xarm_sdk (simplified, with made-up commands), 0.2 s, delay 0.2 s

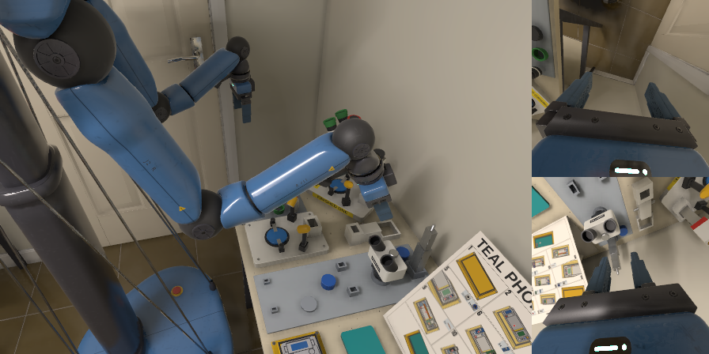R 590 -294 233, 45 -5 -89, 30 95 9, 37. L 457 335 162, 0 0 -100, 0 100 0, 94. Base. Camera 160 -731 801, 26 72 -65, 94 -35 -1
right.set_servo_cartesian([589.5, -293.8, 233.0, 174.1, 26.0, 160.1])
right.set_gripper_position(335)
left.set_servo_cartesian([457.0, 335.0, 162.3, -180.0, 0.0, -180.0])
left.set_gripper_position(850)
base.move(0.0, 0.0, 0.0)

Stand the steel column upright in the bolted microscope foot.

right.set_servo_cartesian([661.2, -339.9, 217.2, 179.6, 30.2, 171.7])
left.set_servo_cartesian([457.3, 334.9, 162.0, -180.0, 0.0, -180.0])
base.move(0.0, 0.1, 0.0)
